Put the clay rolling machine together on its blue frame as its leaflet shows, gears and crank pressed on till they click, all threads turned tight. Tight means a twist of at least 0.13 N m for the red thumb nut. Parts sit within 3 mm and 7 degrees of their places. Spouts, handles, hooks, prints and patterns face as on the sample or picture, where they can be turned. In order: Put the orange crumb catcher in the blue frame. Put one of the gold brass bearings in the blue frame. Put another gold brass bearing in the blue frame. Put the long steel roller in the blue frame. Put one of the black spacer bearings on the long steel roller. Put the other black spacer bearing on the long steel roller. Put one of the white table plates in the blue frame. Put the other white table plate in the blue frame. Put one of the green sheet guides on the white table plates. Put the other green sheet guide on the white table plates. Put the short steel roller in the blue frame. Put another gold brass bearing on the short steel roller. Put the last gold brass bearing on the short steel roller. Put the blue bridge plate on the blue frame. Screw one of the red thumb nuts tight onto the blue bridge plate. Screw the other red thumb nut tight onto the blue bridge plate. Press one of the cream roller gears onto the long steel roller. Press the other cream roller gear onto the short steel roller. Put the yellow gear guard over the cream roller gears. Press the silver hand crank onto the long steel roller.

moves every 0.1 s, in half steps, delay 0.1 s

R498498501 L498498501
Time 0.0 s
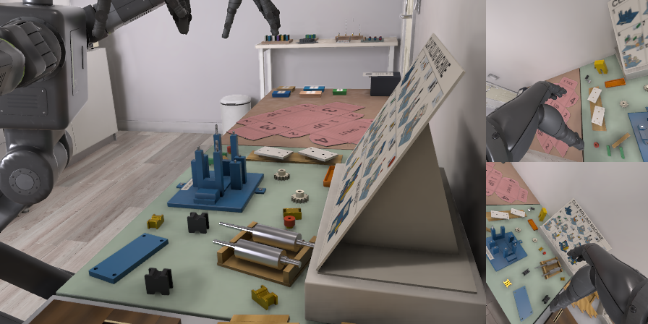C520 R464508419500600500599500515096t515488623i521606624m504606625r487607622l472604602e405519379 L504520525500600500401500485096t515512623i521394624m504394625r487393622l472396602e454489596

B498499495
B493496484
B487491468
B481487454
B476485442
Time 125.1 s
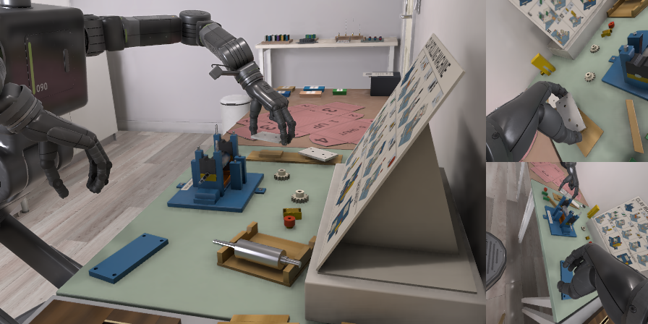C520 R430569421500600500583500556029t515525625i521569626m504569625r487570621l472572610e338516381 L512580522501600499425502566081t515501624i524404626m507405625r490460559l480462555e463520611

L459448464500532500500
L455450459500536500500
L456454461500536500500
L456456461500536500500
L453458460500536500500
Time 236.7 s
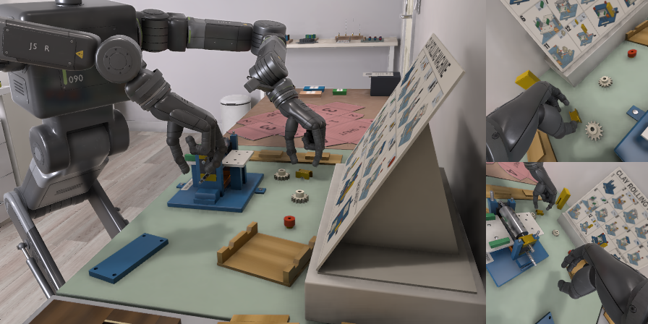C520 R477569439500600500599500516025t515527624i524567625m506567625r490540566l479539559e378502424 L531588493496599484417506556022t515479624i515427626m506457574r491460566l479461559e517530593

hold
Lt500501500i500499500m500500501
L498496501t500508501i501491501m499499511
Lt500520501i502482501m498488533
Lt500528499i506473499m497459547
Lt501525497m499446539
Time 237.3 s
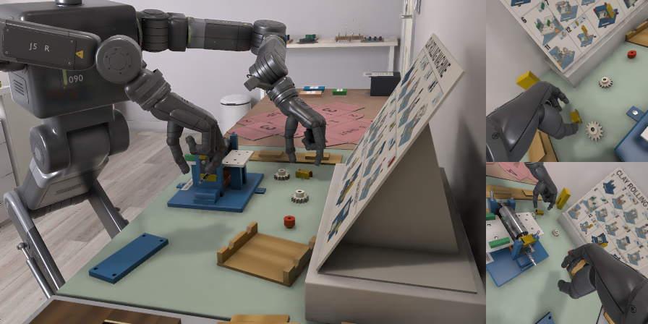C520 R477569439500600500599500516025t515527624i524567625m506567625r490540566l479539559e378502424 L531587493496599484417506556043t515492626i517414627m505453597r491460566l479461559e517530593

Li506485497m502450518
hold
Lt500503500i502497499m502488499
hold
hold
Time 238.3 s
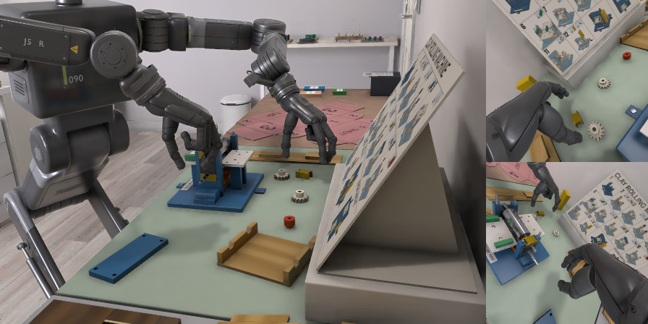C520 R472567441500600500599500516025t515527624i524567625m506567625r490540566l479539559e373500423 L531585493496599485424507565076t515497624i524408625m506405625r491460566l479461559e517529595

R428498521 L497490500500536497500t500487500i500511500m500512500
R420502522 L497492500502538496500t500486500i500512500m500512500
R413504522 L499494498501538494500t500488500i500511500m500512500e501484507
R411504526e424496501 L497496500501538494500t500491500i500511500m500512500
R417504524e432498505 L498494501500536497500t499500500i500501500m500501500
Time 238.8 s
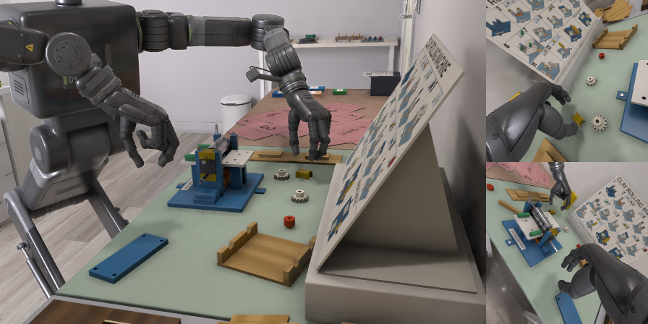C520 R450567446500600500599500516025t515527624i524567625m506567625r490540566l479539559e354498422 L531584493495599488451508587041t515480624i524425626m506423625r491460566l479461559e516525598

R429504523 L498494501500536497500t500493499i500504499m500503499r500500498l500500499
R447506516 L500498500502538496500t500499500i500502500m500504500r499500500l500500501
R465502510 L499496498501538494500t500497500i500504500m500504500l501500500
R482500504 L500496500501538494500t501492498i500507499m500506499r500500498l500499498
L498498501502538496500t500501500i500501500m500501500r500500501l501500500
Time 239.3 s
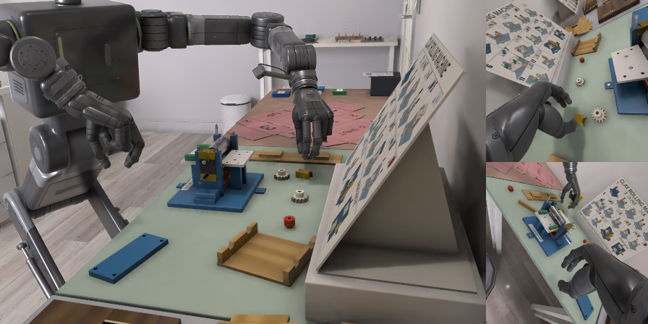C520 R438569450500600500599500516025t515527624i524567625m506567625r490540566l479539559e342500423 L531583493494599491484508598031t515475624i524430625m506428625r490460565l479461559e517525597

L498498501500538497500r500500501l500500501
L497496500500538497500
R498498501 L498496501501538494500
L498498501501538494500
L497498500502538496500
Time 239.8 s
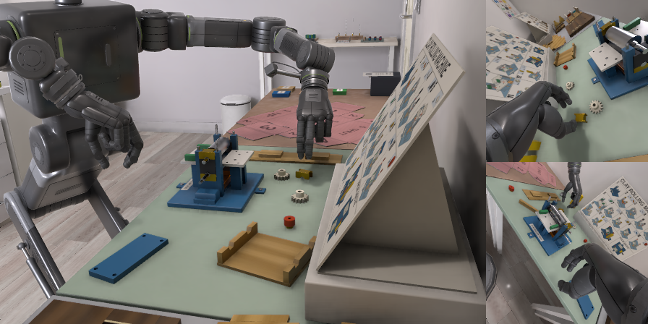C520 R438569450500600500599500516025t515527624i524567625m506567625r490540566l479539559e342500423 L531583493495600493520508598033t515478624i524430625m506429625r490460566l479461560e517528592

L497498500502538496500
R498498501 L497500500502536496500
L498502501502536496500
L498504501499530496500
L498508501500524497500
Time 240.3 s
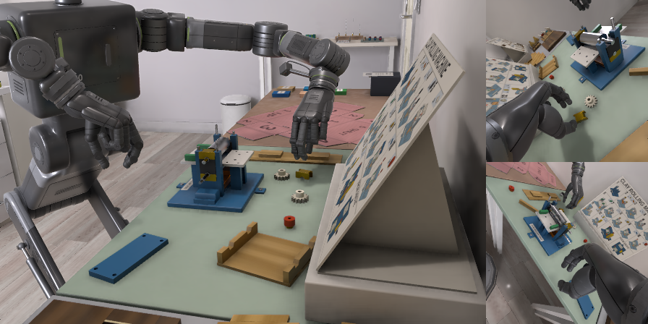C520 R438569450500600500599500516025t515527624i524567625m506567625r490540566l479539559e342500423 L531584493497600496551505586033t515478624i524429625m506429625r490460566l479461560e518530584

L498506501
L497502500500504500500
L498498501
hold
L498500501
L498512504
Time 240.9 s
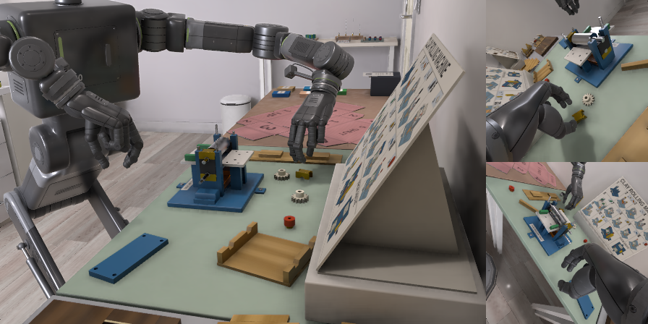C520 R438569450500600500599500516025t515527624i524567625m506567625r490540566l479539559e342500423 L531585493497600496556505583033t515478624i524429625m506429625r490460566l479461560e518531583

L498524504e500502500
L498528504
L497528502
L497528502
L498524501
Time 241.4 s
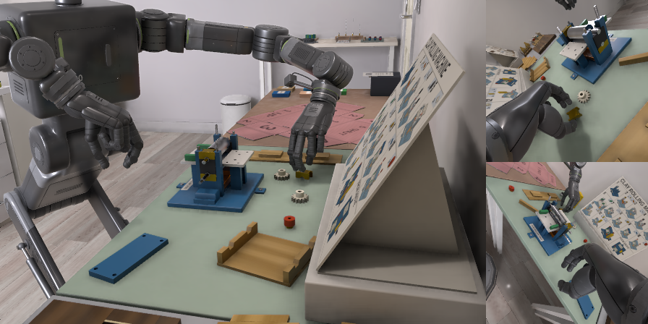C520 R438569450500600500599500516025t515527624i524567625m506567625r490540566l479539559e342500423 L531592493497600496556505583033t515478624i524429625m506429625r490460566l479461560e518534583

L498512501
hold
hold
Lt500498500i500503500m500503500
Lt500496500i500505500m500505500
Li500505500
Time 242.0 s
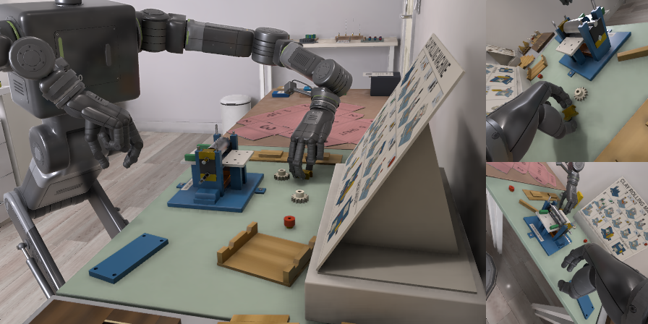C520 R438569450500600500599500516025t515527624i524567625m506567625r490540566l479539559e342500423 L531595493497600496556505583031t515477624i524431625m506430625r490460566l479461560e517535582

Lt500496500i500505500m500505500
Lt500497500i500505500m500505500
Lt500497500i500505500m500505500
Lt500497500i500505500m500505500
Lt500497500i500505500m500505500
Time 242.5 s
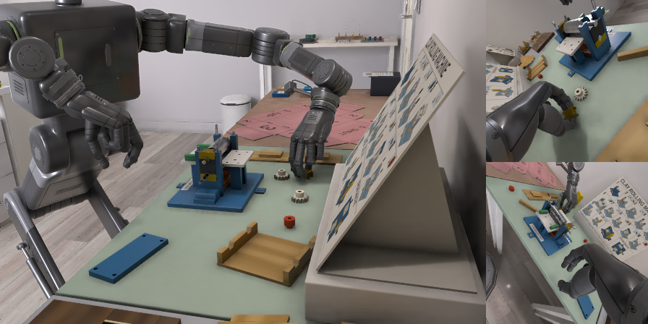C520 R438569450500600500599500516025t515527624i524567625m506567625r490540566l479539559e342500423 L531595493497600496556505583019t515472624i524439626m506438625r490460566l479461560e517534582

Lt500501500i500502500m500501500
Lt501492498i499504498m500503498r500500499l500500499
Lt502482495i499507497m500506497r500500497l500500497
Lt502476492i498510496m499509495l501500497
Lr500500497
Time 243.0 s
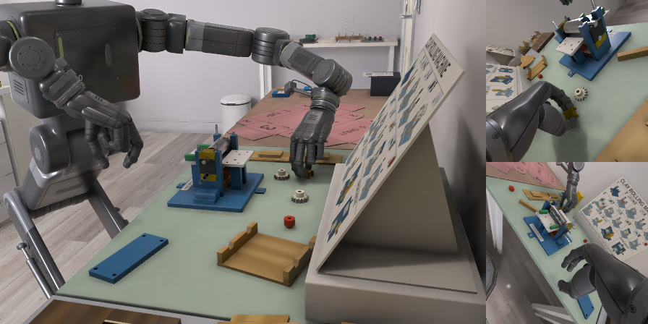C520 R438569450500600500599500516025t515527624i524567625m506567625r490540566l479539559e342500423 L531595493497600496556505583015t515470624i524441625m507440625r490460564l478461558e517535582

Li498511496m499511495r500500497l501499497
Li498512496m500510496
Lr500500497
Lr500499497l500500498
Ll501502499
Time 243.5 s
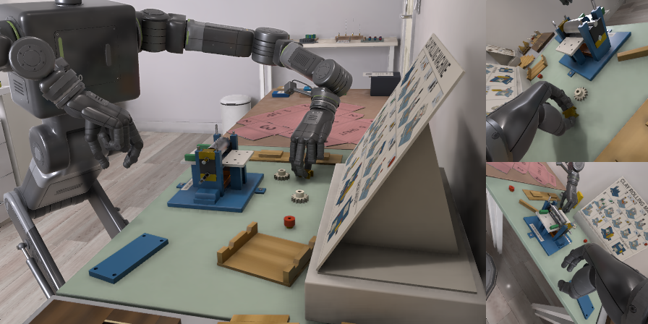C520 R438569450500600500599500516025t515527624i524567625m506567625r490540566l479539559e342500423 L531595493497600496556505583014t515470624i523441625m507440625r490460560l479460555e517535582

hold
hold
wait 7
L498492501
L497484500
L499470498
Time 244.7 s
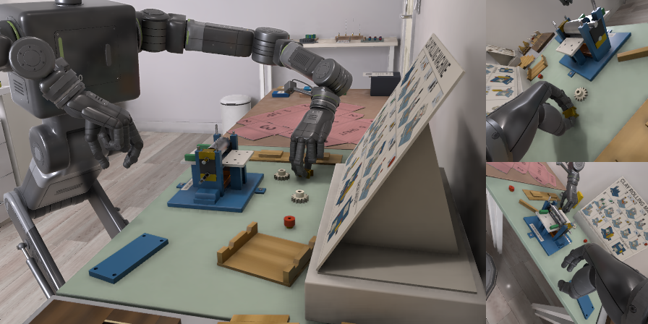C520 R438569450500600500599500516025t515527624i524567625m506567625r490540566l479539559e342500423 L531593493497600496556505583014t515470624i523441625m507440625r490459559l479462554e517534583

L498458501
L494438502502498499500
L484424502502496499500
L463420501500492500500e501464527
L441422503500488500500e500462533
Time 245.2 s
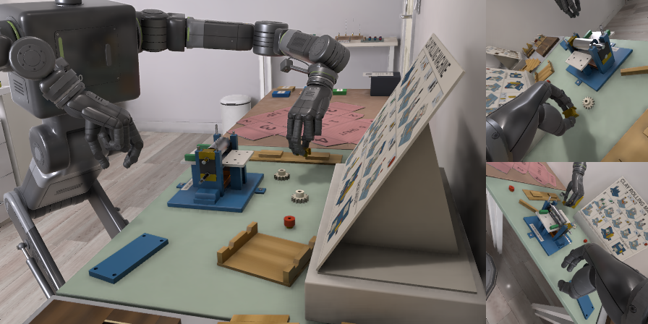C520 R438569450500600500599500516025t515527624i524567625m506567625r490540566l479539559e342500423 L527577493497600496553504585014t515470624i523441625m507440625r490459559l479462554e518527586

L425432505500486500500e498466537
L415444506500484500500
L410452505500482500500
L408458503500480500500
L410468505498480501500
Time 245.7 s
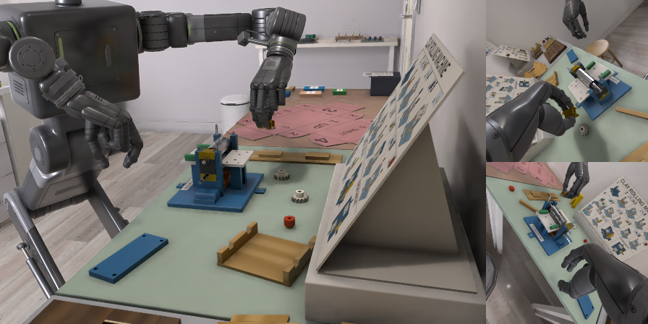C520 R438569450500600500599500516025t515527624i524567625m506567625r490540566l479539559e342500423 L504563494499600496539504592014t515470624i523441625m507440625r490459559l479462554e517520594

L415476506498482501500
L425496505501484502500
L440514504501488502500
L464526503
L488528501
